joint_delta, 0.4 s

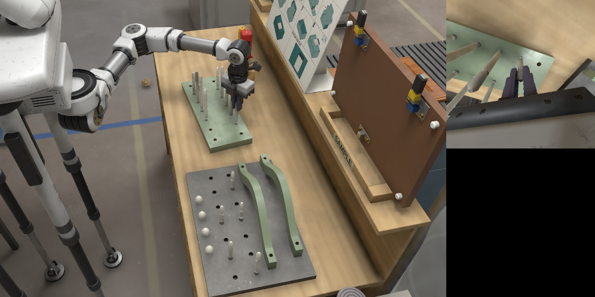R joints -65 94 86 100 85 93 107, 738 134 117, 0 0 -100, 62 -79 0, 11. Torso joints 631. Camera 448 -966 1079, 15 68 -72, 98 -21 0

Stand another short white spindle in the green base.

R502500502498499502500518
